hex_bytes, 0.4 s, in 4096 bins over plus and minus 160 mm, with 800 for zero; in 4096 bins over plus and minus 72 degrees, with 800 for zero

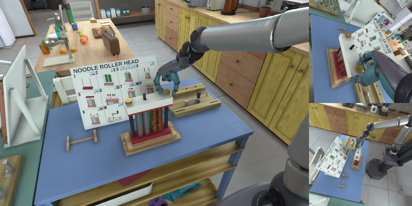R 39 403 597, 2 100 -1, -91 2 42, 37, tips 15 21 124, 24 73 126, 6 72 125, -10 40 66, -22 39 59. Base. Camera 645, -2 61 79, 100 3 0

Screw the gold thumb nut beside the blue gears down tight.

7FE8047F67FA8033099CF800800800800800800800800800800800800800800800800800800
